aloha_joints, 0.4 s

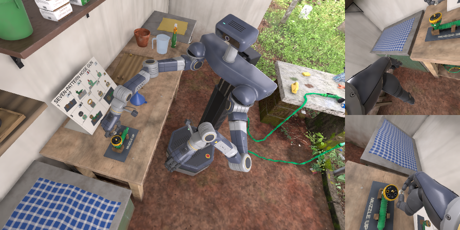R joints 4 90 -74 38 71 -64 12, 714 -8 166, -1 0 -100, 92 39 -1, 5, tips 18 32 107, 18 60 108, 6 44 65, -10 41 58, -22 41 52. L joints 58 65 -55 110 52 -98 29, 490 277 172, 0 0 -100, -100 0 0, 96, tips 15 12 123, 21 -106 124, 4 -106 125, -13 -107 122, -28 -104 102. Torso joints 584. Base. Camera 749 499 982, -38 -47 -80, -86 50 11
[1.019, 1.128, -0.954, 1.929, 0.899, -1.716, 0.498, 1.00, 0.015, 0.012, 0.123, 0.021, -0.106, 0.124, 0.004, -0.106, 0.125, -0.013, -0.107, 0.122, -0.028, -0.104, 0.102, 0.061, 1.578, -1.300, 0.667, 1.235, -1.110, 0.211, 0.05, 0.018, 0.032, 0.107, 0.018, 0.060, 0.108, 0.006, 0.044, 0.065, -0.010, 0.041, 0.058, -0.022, 0.041, 0.052, 0.584, 0.000, 0.000, 0.000]

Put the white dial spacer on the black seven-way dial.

[1.020, 1.128, -0.953, 1.929, 0.900, -1.716, 0.498, 1.00, 0.015, 0.012, 0.123, 0.021, -0.106, 0.124, 0.004, -0.106, 0.125, -0.013, -0.107, 0.122, -0.028, -0.104, 0.102, 0.015, 1.544, -1.307, 0.606, 1.205, -1.061, 0.217, 0.00, 0.018, 0.033, 0.105, 0.019, 0.056, 0.106, 0.006, 0.044, 0.065, -0.010, 0.041, 0.058, -0.021, 0.040, 0.053, 0.584, 0.000, 0.000, 0.000]
